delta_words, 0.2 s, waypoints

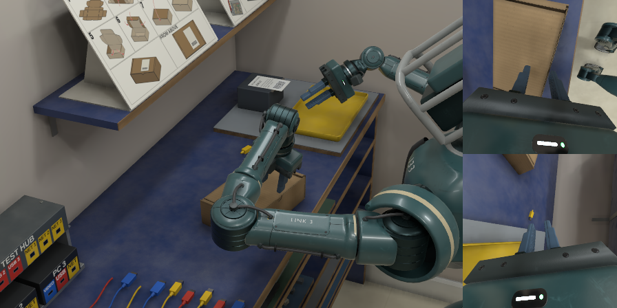R 176 875 1712, -85 48 -22, -47 -88 -9, 20. L 61 916 1374, -9 95 28, 77 25 -59, 39. Base. Camera 1851, -2 52 85, 100 4 0

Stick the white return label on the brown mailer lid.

R up 4 away 57 cw 11 tipright 3 L left 26 near 7 tipaway 2 cw 1 tipright 6 close 13 B500500500
